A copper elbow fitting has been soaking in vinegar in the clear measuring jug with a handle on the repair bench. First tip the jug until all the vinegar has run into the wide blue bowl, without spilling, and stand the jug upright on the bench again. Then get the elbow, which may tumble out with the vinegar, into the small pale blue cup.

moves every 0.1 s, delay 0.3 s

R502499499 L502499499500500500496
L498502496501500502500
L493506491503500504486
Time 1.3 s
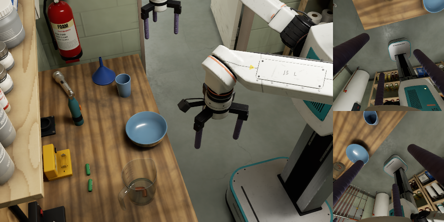C549 R497695519500600500474500596116e568667577 L536693393500600500473500596116e629621358

L487512483506499507500
L480518476509498511490
L475522472510498513500
L473524472510498513489e501531464
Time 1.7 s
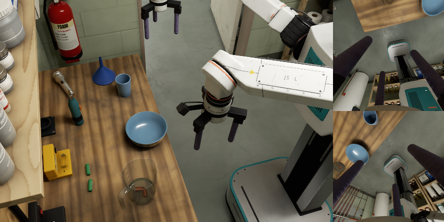C549 R497695519500600500474500596116e568667577 L532696390494600504473494596102e629624354

L472524473511499514500
L472524474511499514489
L471525475511498514500
L471526476511498515490
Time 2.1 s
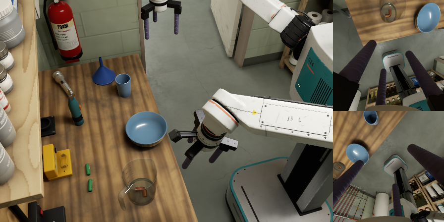C549 R497695519500600500474500596116e568667577 L520706378476595520474474593080e630636338

L471527478511498515500
L470527480512498514489
L469528483512498514500
L469529485512498514500e489540487
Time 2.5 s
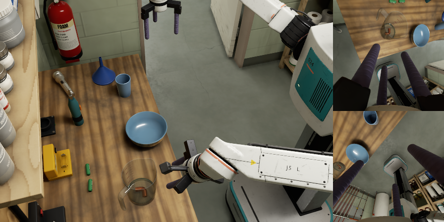C549 R498695519500600500474500596116e568667577 L507718368457584534479454586059e630651327

L470530489512499514500e486535493
L471530492511499514500e483536496
L471529496511498513500e481537499
L473529500510498512497e480540501
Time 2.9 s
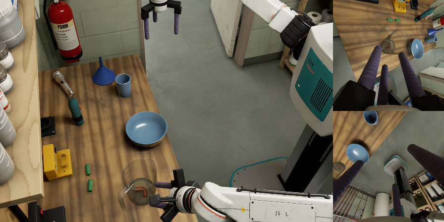C549 R497695518500600500473500596116e568667577 L493731362442567547488436576048e626667322

L475528504509499511497e481542503
L477527506507499509500e480541506
L481524507505499506500
L488517508
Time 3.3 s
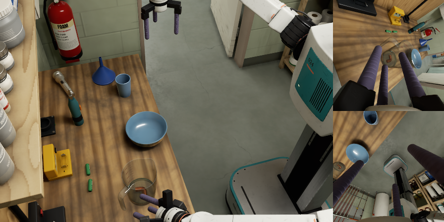C549 R498695519500600500474500596116e568667577 L481745361432549554498425566045e618683322

L494509506501499502500
L498502504
hold
L501498500
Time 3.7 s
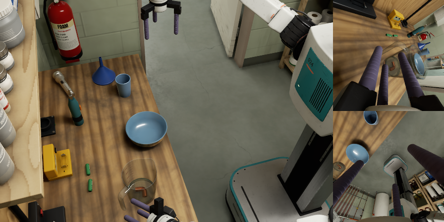C549 R497695519500600500473500596116e568667577 L474753364429543556501422562045e613692324

hold
hold
R501499500
L502498500
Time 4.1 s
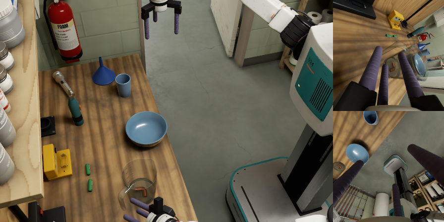C549 R498695519500600500474500596116e568667577 L474753364429543556502422562045e613693324

L502497500
hold
hold
hold
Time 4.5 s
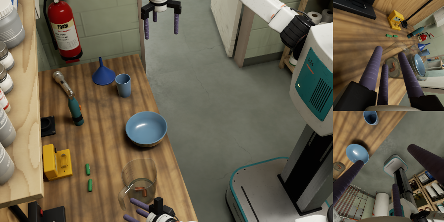C549 R497695519500600500474500596116e568667577 L474753364429543556502422562045e613693324

L496502505
L490505510
L483509514
L479512517
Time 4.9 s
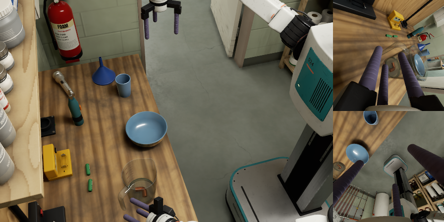C549 R498694519500600500474500596116e568667577 L474753365429543556502422562045e612693325

L479512518
L483510516
L489506510
L494503505
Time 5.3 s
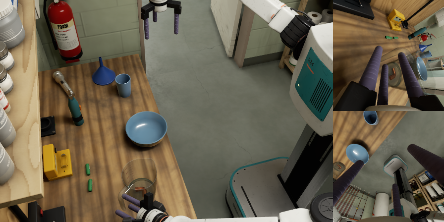C549 R497695519500600500474500596116e568667577 L465758372429543556502422562045e603697332

L498500502
hold
hold
L502499499500499500460
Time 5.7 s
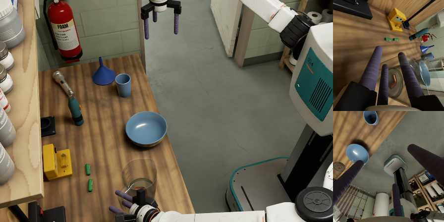C549 R498695519500600500474500596116e568667577 L461760375429543556502422562045e599699336

L502499500500499500460
L501499500500500500460
L501499499500500500464
hold
